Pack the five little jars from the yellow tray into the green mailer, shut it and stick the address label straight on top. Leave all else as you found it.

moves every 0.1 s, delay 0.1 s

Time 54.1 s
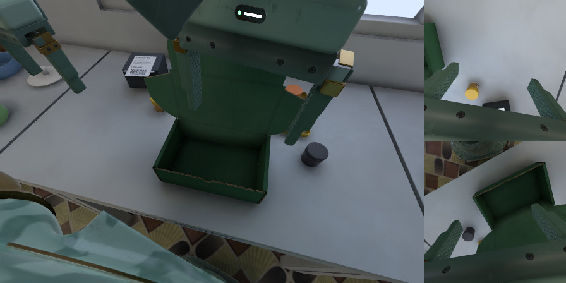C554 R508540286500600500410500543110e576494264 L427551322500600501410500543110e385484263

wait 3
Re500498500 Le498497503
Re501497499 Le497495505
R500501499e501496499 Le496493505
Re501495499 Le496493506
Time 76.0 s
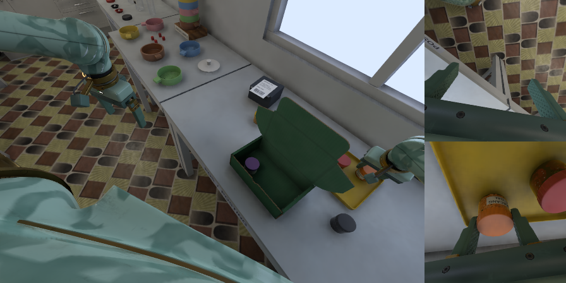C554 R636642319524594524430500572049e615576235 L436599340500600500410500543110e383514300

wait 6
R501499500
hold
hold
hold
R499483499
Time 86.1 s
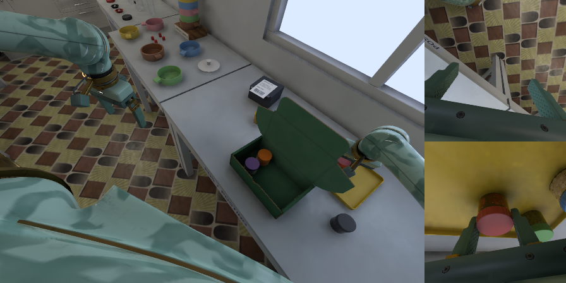C554 R617643329518594529414500552049e609578242 L436599340500600500410500543110e383514300

R500500500
hold
hold
R500485499
R500469497
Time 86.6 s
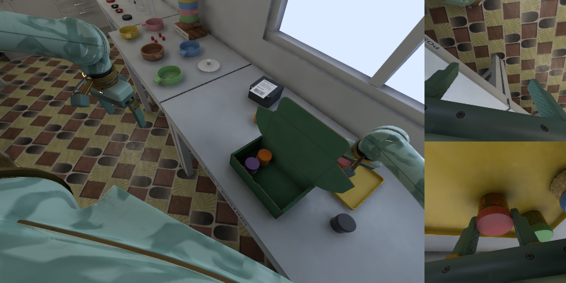C554 R617642329518594529414500552049e610577242 L436599340500600500410500543110e383514300

R501462486500501500500
R501464473500502500500
R502473462500504501500
R503484454499505501500
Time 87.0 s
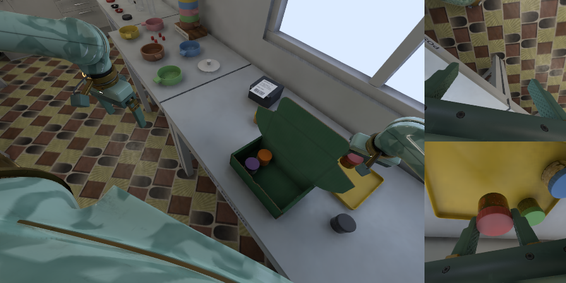C554 R617627322519594530416500554049e618573231 L436599340500600500410500543110e383514300

R502490450499505500500
R500492449499505500500
R494492450499505501500e514484460
R487492452499506501500e511483464
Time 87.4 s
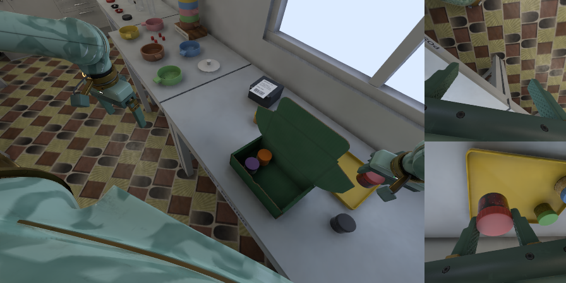C554 R618622300521594528420500560049e625568213 L436599340500600500410500543110e383514300

R477493456499506500500
R469494462499506500500
R461495470499506500500
R456497477499506500500
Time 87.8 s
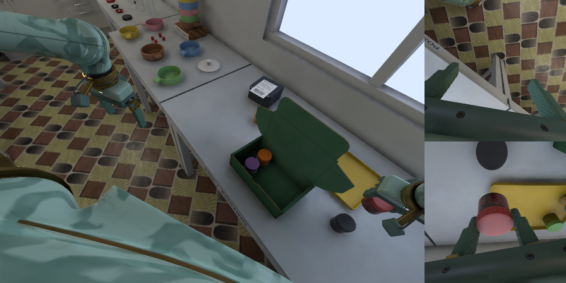C554 R607619283523594526426500567049e627565204 L436599340500600500410500543110e383514300

R453498487500506500500
R451498497500506501500
R453499511499507500500
R457501522499507500500
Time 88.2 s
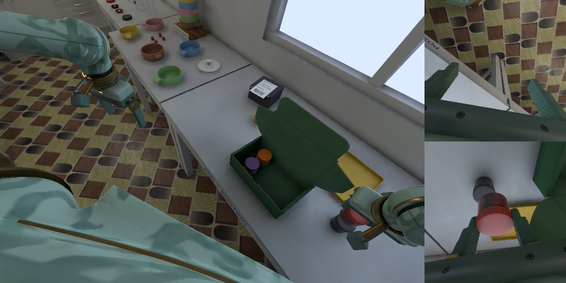C554 R587618279525594524432500573049e622573218 L436599340500600500410500543110e383514300

R464503532500506500500
R470503538500505501500
R475503542500505501500
R480504543501504500500
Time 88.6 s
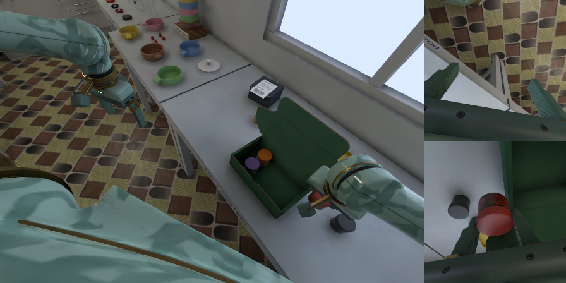C554 R572619294527594520439501579049e611577240 L436599340500600500410500543110e383514300

R484504538501503500500
R489502530501503501500
R494501516
R499500505
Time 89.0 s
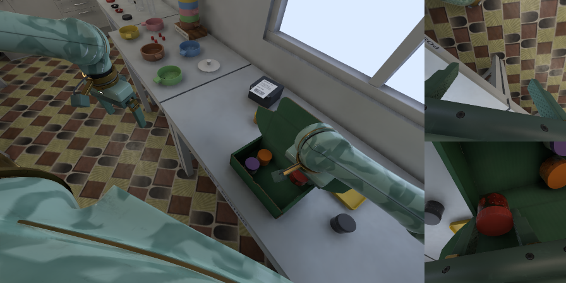C554 R566621308528594519443500582049e603578250 L436599340500600500410500543110e383514300

hold
hold
R500515499
R500530499
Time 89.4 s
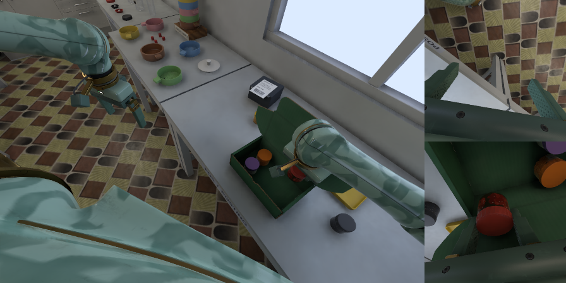C554 R566622309528594520443500582049e603579249 L436599340500600500410500543110e383514300

R500538499
R500540499
R500534499
R500524499501500500510
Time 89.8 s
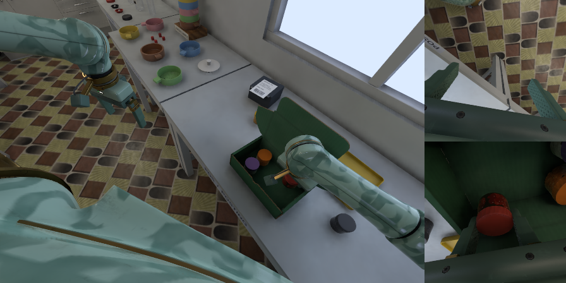C554 R565638309528594519443500582049e599586245 L436599340500600500410500543110e383514300

R500512499500500500508
R500503499500500500500
hold
hold
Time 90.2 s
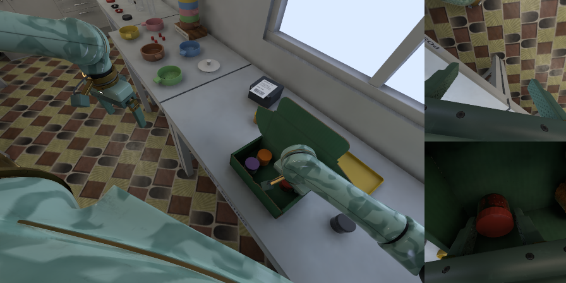C554 R566643309528594519443500582057e598587244 L436599340500600500410500543110e383514300

hold
R500483500
R501465498
R505458490
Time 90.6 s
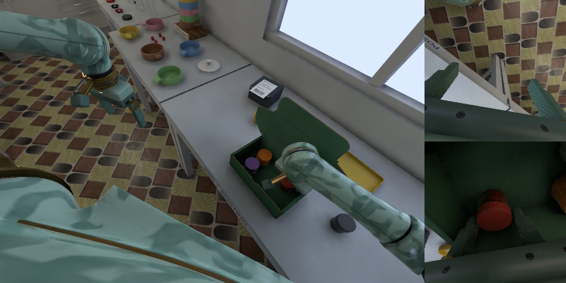C554 R566633308528594520443500582057e600585245 L436599340500600500410500543110e383514300

R511460480500499500500
R518474468500497500500
R524489458499497500503
R527497452499496500500
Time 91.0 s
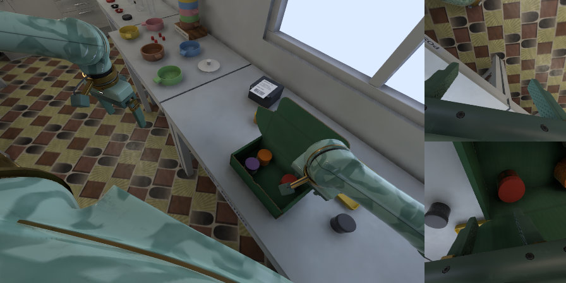C554 R573624296527594521441499580060e611580236 L436599340500600500410500543110e383514300

R529500452499496499500
R534498458499496499500
R539494466499495500500
R545489479500495500500
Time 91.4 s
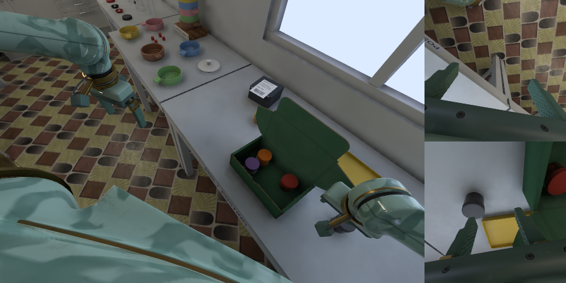C554 R587623278526594522435500576060e623573213 L436599340500600500410500543110e383514300

R549485494500495500503
R549483509500495500500
R545482521500495500500
R538486533500495500500
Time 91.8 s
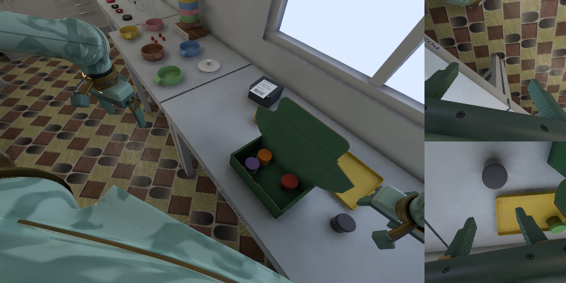C554 R608616281524594524429500571063e628562203 L436599340500600500410500543110e383514300

R531491542500495500503
R520498548500494500500
R510504552500494500500
R501509554501495499500
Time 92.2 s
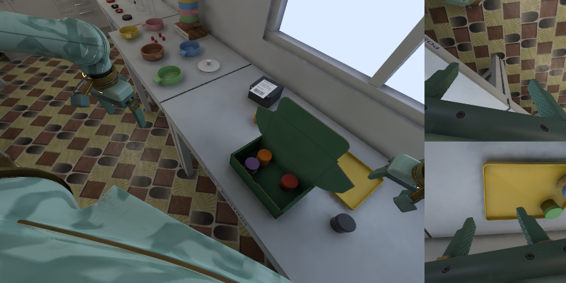C554 R618615301521594525424500565066e626565217 L436599340500600500410500543110e383514300

R495513553501496499500
R490515552500496499500
R487516551501496499503
R485517550501496499500
